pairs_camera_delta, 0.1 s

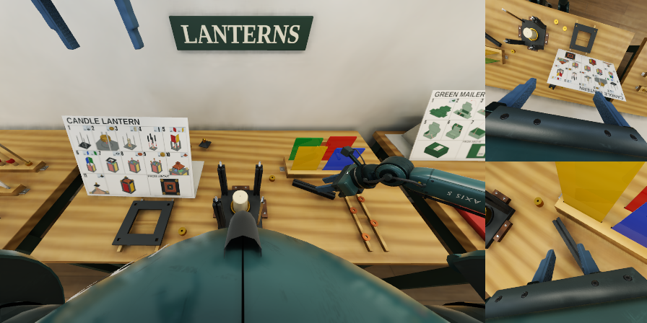R 289 83 579, -39 29 88, 70 -52 48, 43. L -250 -217 290, 0 66 75, -100 0 0, 110. Base. Head 0 49. Camera 566, 0 -66 -75

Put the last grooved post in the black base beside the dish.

R: position x=+8 y=+5 z=+6 rotation rx=+4.0 ry=-9.0 rz=-3.4 | L: position x=+0 y=+0 z=+0 | base forward=+0 left=+0 turn_left=+0.0
